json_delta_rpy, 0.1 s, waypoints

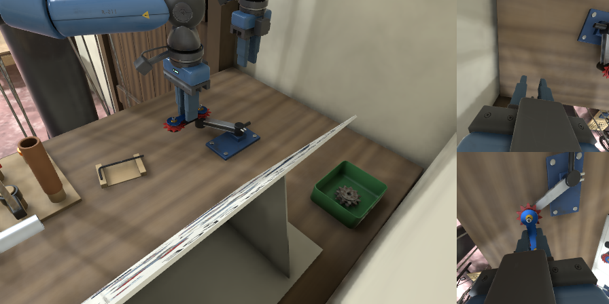R 368 135 894, 0 0 -100, 100 2 0, 17. L 320 371 936, 0 0 -100, 0 -100 0, 26. Base. Camera 808 -184 1276, -51 53 -68, 68 73 6

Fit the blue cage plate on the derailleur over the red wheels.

{"right": {"position": {"x": -0.1, "y": 0.3, "z": -0.7}, "rotation": {"roll": 0.0, "pitch": 0.0, "yaw": -0.2}, "grip": 0.29}, "left": {"position": {"x": 0.0, "y": -0.8, "z": 0.3}}, "base": {"forward": 0.0, "left": 0.5, "turn_left": 0.0}}
